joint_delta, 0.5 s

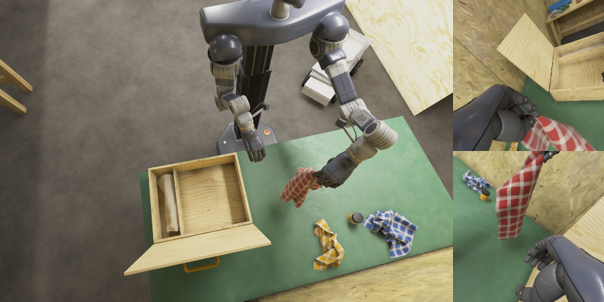R joints 21 -4 -27 140 5 -91 -1, 372 -139 1062, 13 10 -99, 98 16 15, 40, tips 15 20 124, 21 74 125, 4 74 125, -13 75 121, -27 77 110. L joints 8 72 -29 68 63 -95 -20, 574 9 1222, -5 -14 -99, -48 87 -10, 0, tips 18 -50 121, 29 -56 126, 4 -49 123, -12 -48 121, -28 -50 109. Torso joints 695. Base. Camera 740 -374 2060, -38 10 -92, 25 97 0

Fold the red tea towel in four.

R500500500500500500500501t500500500i500500500m500499500r500500500l500500500 L500500500500500500500501t502478487i490519491m501504498r500500500l500500500
